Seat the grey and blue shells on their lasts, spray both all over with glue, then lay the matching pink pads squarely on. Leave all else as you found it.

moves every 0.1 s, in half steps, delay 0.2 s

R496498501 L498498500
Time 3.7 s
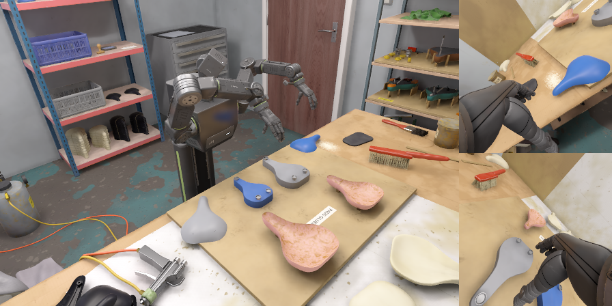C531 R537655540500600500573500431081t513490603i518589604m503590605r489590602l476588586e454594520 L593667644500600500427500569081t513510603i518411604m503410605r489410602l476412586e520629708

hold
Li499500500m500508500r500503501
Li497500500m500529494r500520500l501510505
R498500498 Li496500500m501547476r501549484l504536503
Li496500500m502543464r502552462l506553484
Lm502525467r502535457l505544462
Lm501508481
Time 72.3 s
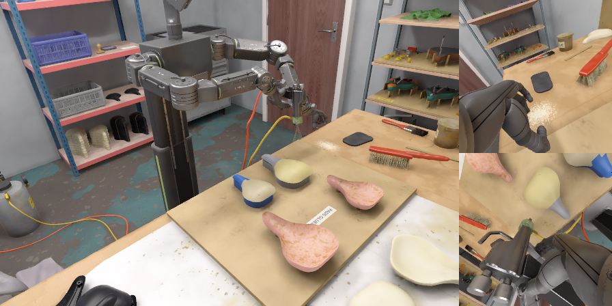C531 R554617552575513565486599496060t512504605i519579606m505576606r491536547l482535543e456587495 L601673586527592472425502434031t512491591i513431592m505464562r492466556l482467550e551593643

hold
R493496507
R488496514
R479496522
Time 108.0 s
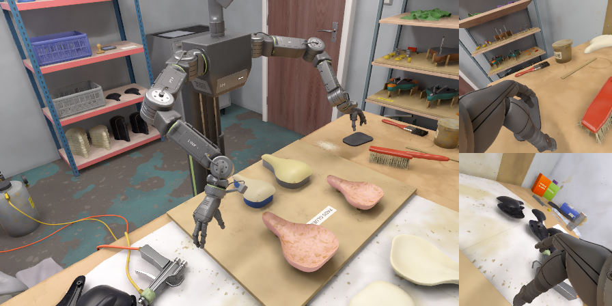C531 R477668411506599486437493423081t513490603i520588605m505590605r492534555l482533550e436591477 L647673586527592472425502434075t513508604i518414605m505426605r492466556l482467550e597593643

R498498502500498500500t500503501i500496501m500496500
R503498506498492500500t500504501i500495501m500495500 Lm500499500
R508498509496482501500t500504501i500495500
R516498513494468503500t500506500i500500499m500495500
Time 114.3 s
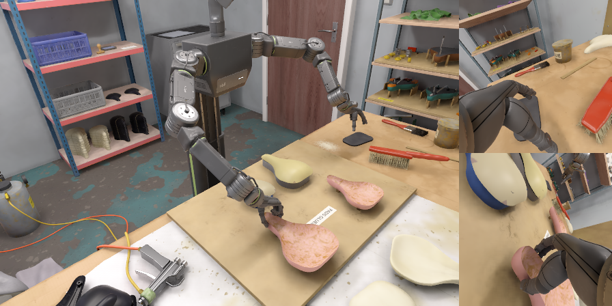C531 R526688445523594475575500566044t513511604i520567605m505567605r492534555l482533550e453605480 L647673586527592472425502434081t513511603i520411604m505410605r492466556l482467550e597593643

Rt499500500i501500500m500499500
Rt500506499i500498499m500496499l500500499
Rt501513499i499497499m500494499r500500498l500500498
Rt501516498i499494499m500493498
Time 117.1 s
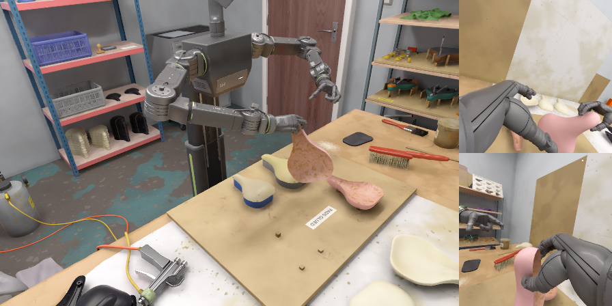C531 R553624500552565555585457471035t513514604i519561605m506563604r491536547l482535543e439587477 L584616539443538427426515566081t513511603i520411604m505410605r492466556l482467550e591593661

R538422593559532490500
R529438574547526492500
R521454553534520494500
R512472533520512497500
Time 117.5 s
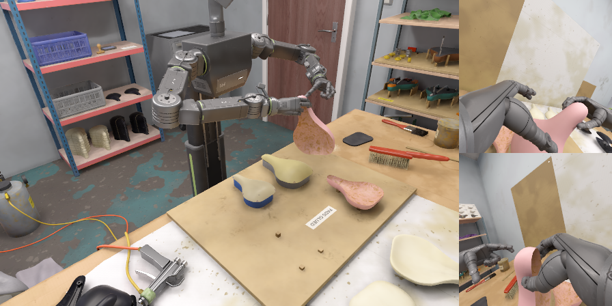C531 R561611516566542563575468442035t513515604i519561605m506563604r491536547l482535543e443594477 L579611535442533426429525566081t513511603i520411604m505410605r492466556l482467550e590602658

hold
hold
hold
hold
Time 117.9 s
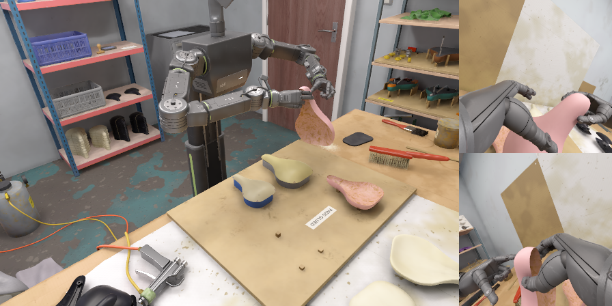C531 R563606521571534562570474434034t513515604i519561605m506563604r491536547l482535543e448599478 L579611535442533426429525566081t513511603i520411604m505410605r492466556l482467550e590602658

hold
hold
L496500503
R496500499 L494500501
hold
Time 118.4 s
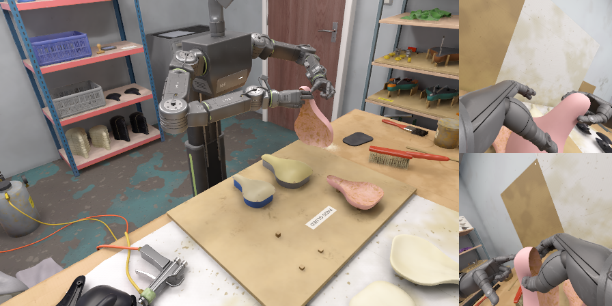C531 R563606521571533562570474434034t513515604i519561605m506563604r491536547l482535543e448599478 L579611535442533426429525566081t513511603i520411604m505410605r492466556l482467550e590602658

hold
Rt499511498i500495499m499495500
Rt499513498i500493499m499494500
hold
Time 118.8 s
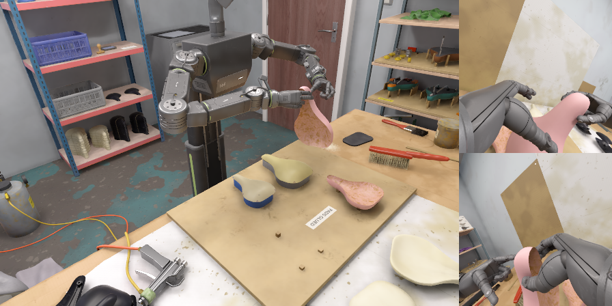C531 R563606521571533562570474434034t513515604i519561605m506563604r491536547l482535543e448599478 L578611535442533426429525566081t513511603i520411604m505410605r492466556l482467550e590602658

hold
R498498502 L491500493506500497500
Rt502513498m500493498 L481504483513498492500
L468510469522496488500
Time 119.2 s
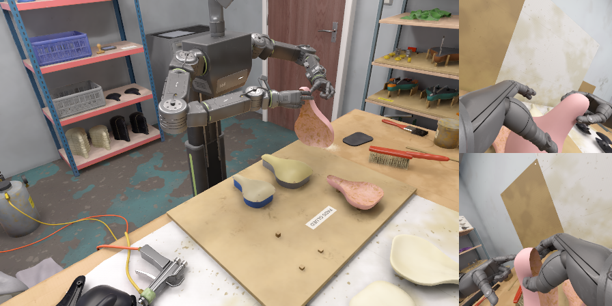C531 R563606521571533562570474434034t511515604i520560605m505563605r491536547l482535543e448599478 L578611535442533426429525566081t513511603i520411604m505410605r492466556l482467550e590603658

L458518456530494485500e524492437
L455522451528496485500
L458522452522496488500
L465518463
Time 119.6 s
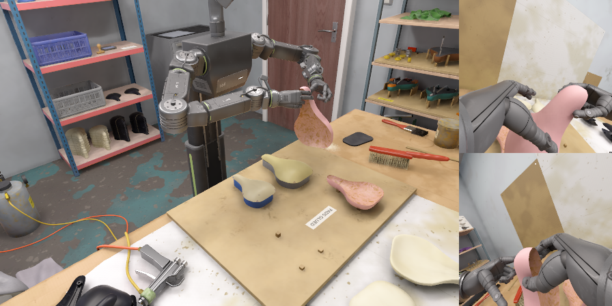C531 R563606521571533562570474434033t512515604i520560605m505562605r491536547l482535543e448599478 L574614530446545429429521568081t513511603i520411604m505410605r492466556l482467550e592602652

L476514478508498497500
L486508488
Rt502514498m500494499 L493504497
hold
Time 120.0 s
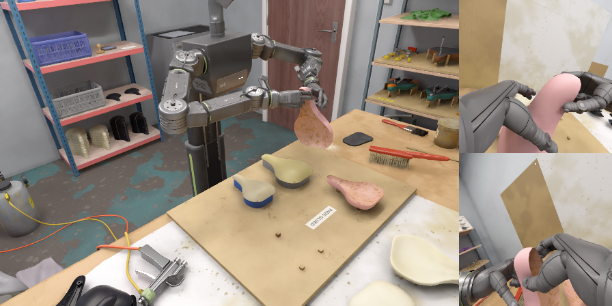C531 R563606521571533562570474434033t512515604i520560605m505562605r491536547l482535543e448599478 L569617524449553432429519568081t513511603i520411604m505410605r492466556l482467550e594604643

hold
hold
Lt500495501i500505501m500505500
hold
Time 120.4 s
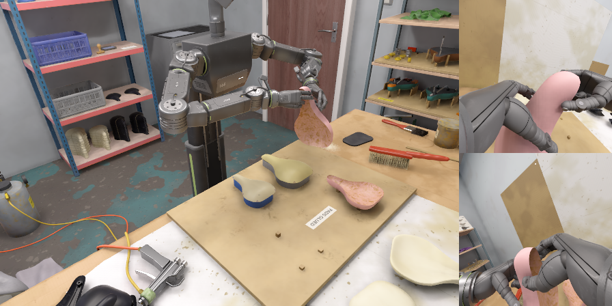C531 R563606521571533562570474434033t512515605i520560605m505562605r491536547l482535543e448599478 L569618524449553432429519568081t513511603i520411604m505410605r492466556l482467550e594604642

Li500505501m500505500
Lt500493500i500505500m500505500
Lm500505500
Lt500494500i500504500m500505500
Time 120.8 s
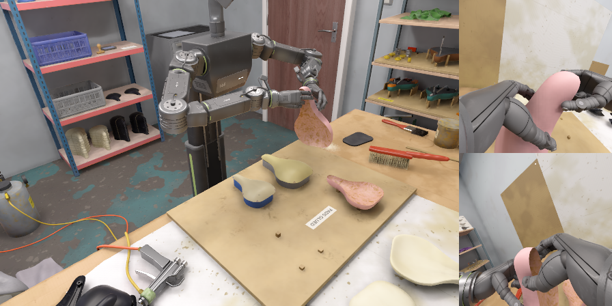C531 R563606521571533562570474434033t512515605i520560605m505562605r491536547l482535543e448599478 L569618524449553432429519568077t513506604i520417606m505415605r492466556l482467550e594604642

Lt500494500i500504500m500505500
Lt500493500i500504500m500505500
Lt500494500i500504500m500505500
Lt500494500i500504500m500505500
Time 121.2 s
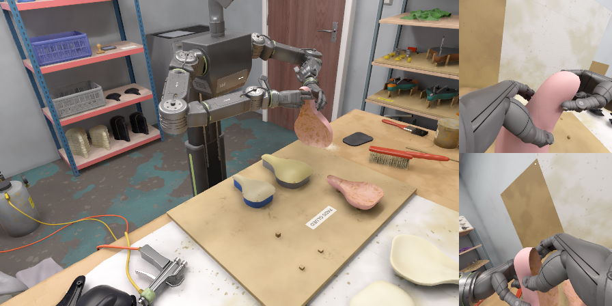C531 R563606521571533562570474434033t512515605i520560605m505562605r491536547l482535543e448599478 L569618524449553432429519568065t513499604i520421606m505421605r492466556l482467550e594604642

Lt500499500i500504500m500505500
Li500504500m500501500
Li500504500
Li500504500m500499500
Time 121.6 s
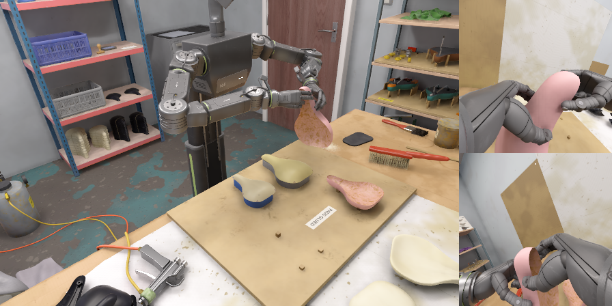C531 R563606521571533562570474434033t512516605i520560605m505562605r491536547l482535543e448599478 L569618524449553432429519568056t513495604i520427606m505426605r492466556l482467550e594604642

Li500499500m500501500
Lt500492500i500502500m500503500r500500499l500500499
Lt500486499i500505499m500507499r500500497l500500498
Lt501482499i499508500m500508499
Lm500508499l501500498
Rt503513497 Lt501483499i499509500m500510499r500500498l501500498
Lr500500498
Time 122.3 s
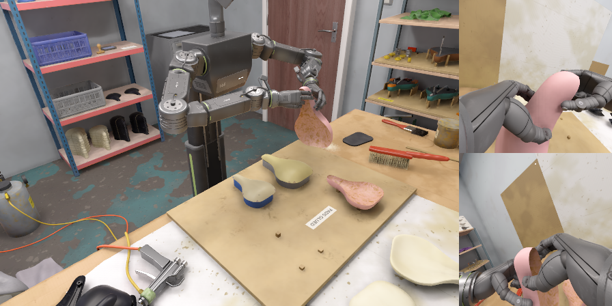C531 R563606521571533562570474434032t512516605i520560605m505562605r491536547l482535543e448599478 L569618524449553432429519568052t513492604i520429605m505426605r492466553l482467548e594604642

Lr500500498l500500498
Lt500483498r500500498l500500498
hold
Rt501508499i499495499m500495499 Lr500500498l500500498
Rt500503500i500498500m500498500
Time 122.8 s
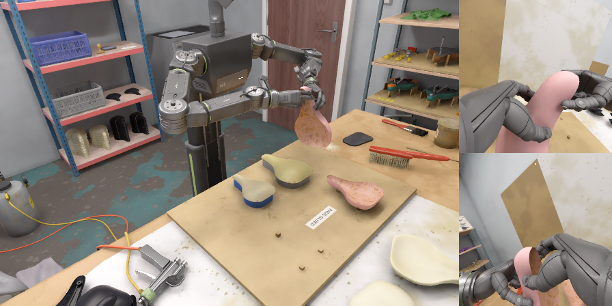C531 R563606521571533562570474434031t513517604i520560605m505562605r491536547l482535543e448599478 L569618524449553432429519568050t513492605i520431606m506428605r492466550l483467545e594604642

Rt500499500i500501500m500501500
Rt500499500i500502500m500502500 Lr499499499l500499499
Rt500498500i500502500m500503500
Rt500498500i500503500m500503500
Rt500495500i500506500m500505500r500499501l500499501
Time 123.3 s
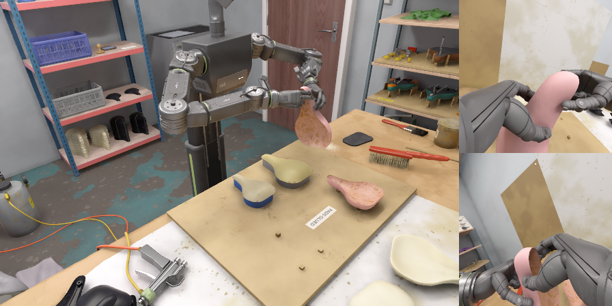C531 R563606521571533562570474434034t513515604i520561605m505563605r491536547l482535543e448599478 L569618524449553432429519568049t513491605i520431606m506428605r492466549l482467544e594604642

Rt500490500i500512500m500510500r500498503 Li500508499r500499499l500499499
Rr500499505l501498504
Rt500493500i500507500r500499504l500499503
Rl501499505
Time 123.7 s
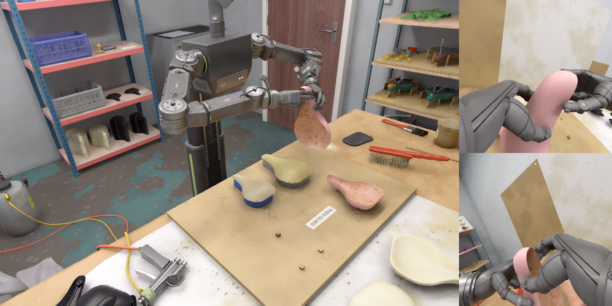C531 R563606521571533562570474434045t513511604i520568605m505569606r491535548l481535543e448599478 L569618524449553432429519568050t513491605i520431606m506428605r491465548l482466543e594604642

Rr500500502
R496500501l501499503
R487496492r500500502
R474490480r500500502l500500501 L496500501500502498500
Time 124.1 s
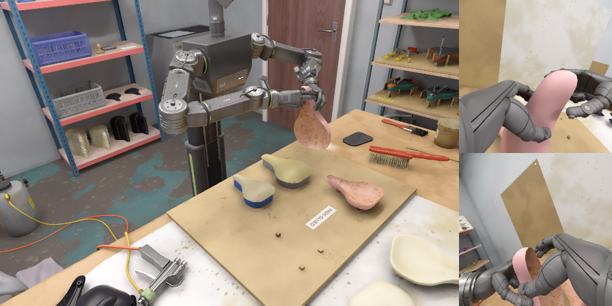C531 R563606521571533562570474434058t513504604i520574605m505574605r491534552l482533548e448599478 L569618524449553432429519568050t513492605i520431605m506428605r491465547l482465543e594604642

R450480458 L494504503501506496500
R426476433r500500502 L490510504504512489500
R402474411r500500501 L485522509511524482500
R387476395 L477534510516536473500
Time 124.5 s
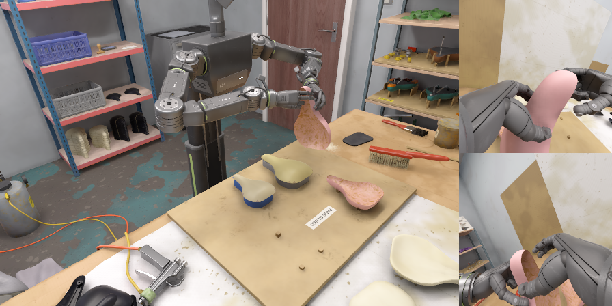C531 R561605519571533562570474434058t513504604i520574605m505574605r491534554l482533550e443598478 L569618524449553433430519568050t513492605i520431605m506428605r491465547l482465543e594604642

R382480388 L472544515519548466500
R389484391 L468552517518554461500
R408488412 L467556520517558459500e520396452
R432492434e453472524 L467560520515560457500e516384437
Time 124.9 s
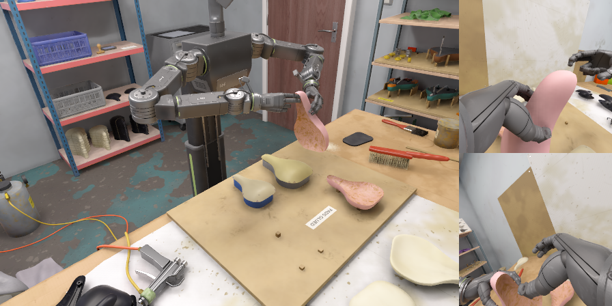C531 R544601502571534562570474434058t513504604i520574605m505574605r491534555l482533550e423589481 L566623525446564446446522581050t513492605i520431605m506428605r491465547l482465543e596597640

R459496462e468490517 L469562521513560455500e511402433
L469566523509560454500e503444443
L466568526504560453500e500488453
L458570527502562453500
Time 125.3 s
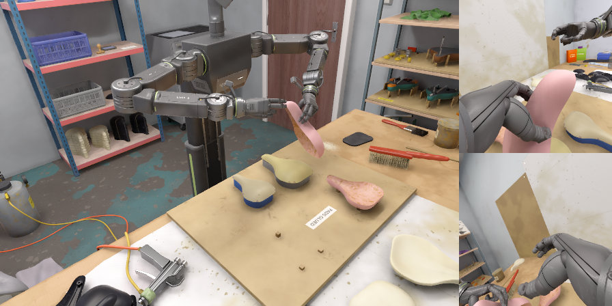C531 R532600490571533562570474434058t513504604i520574605m505574605r491534555l482533550e411583486 L560633529448580470480523595050t513492605i520430605m506428605r491465547l482465543e599581632

L454570528498560452500
L450572531494558450500
L450574531491556447500t502483498m499507499r500499499
L449578533489554445500
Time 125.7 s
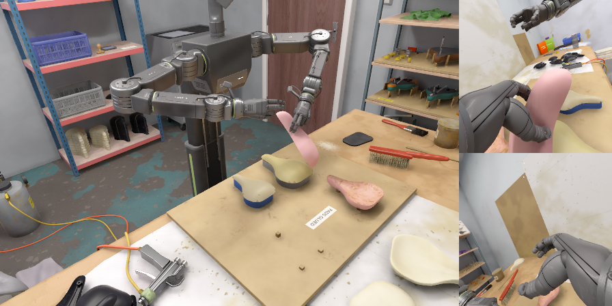C531 R531600489571533562570474434058t513504604i520574605m505574605r491534555l482533550e410583487 L555645533464592486518521596050t513492605i520430605m506428605r491465547l482465543e599581625

L449578533487552443500
L449578533485548444500
L452572530483544446500
L456566530484538450500
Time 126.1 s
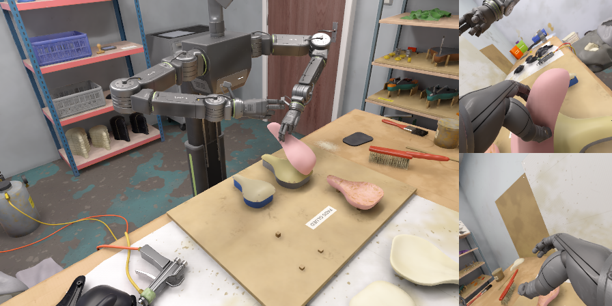C531 R531600489571533562570474434058t513504604i520574605m505574605r491534555l482533550e410583487 L548658538489599489552515584049t513492605i520430605m505429605r492464547l482465542e598585619

L465552522487530458500
L474538516491520469500
L485520509493512481500
hold
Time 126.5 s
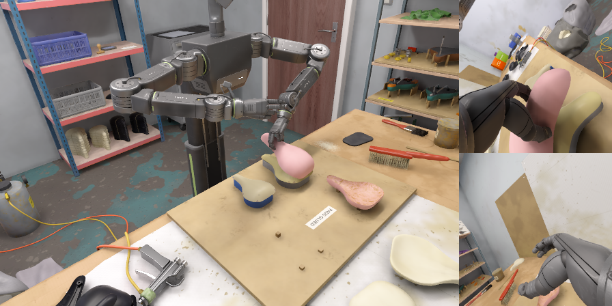C531 R531600489571533562570474434058t513504604i520574605m505574605r491534555l482533550e410583487 L542669542514597480572504569049t514492605i520430605m505429605r492464547l482465542e597596617

L497502505
hold
hold
Lt500483498
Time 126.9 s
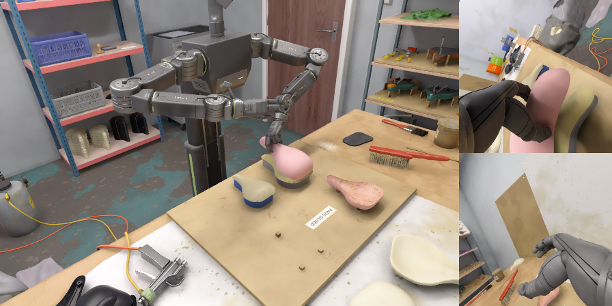C531 R531600489571533562570474434058t513504604i520574605m505574605r491534555l482533550e410583486 L540672542521595476575500566049t514492605i520430605m505429605r492464547l482465542e596600617

hold
hold
R501498504 L501498504
hold
hold
L501500504
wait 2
L500500502498500498500
L499502504493500495500
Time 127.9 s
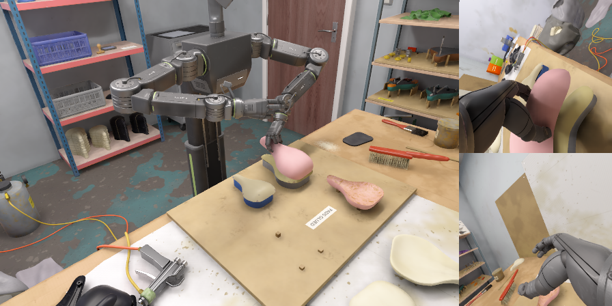C531 R531600489571533562570474434058t513504604i520574605m505574605r491534555l482533550e410583486 L540672543521595476576500566049t513492605i520430605m505429605r492464547l482465542e596600617

L497506505486502490500
L497512507482504487500
L497520507477504484500
L495526507477504482500
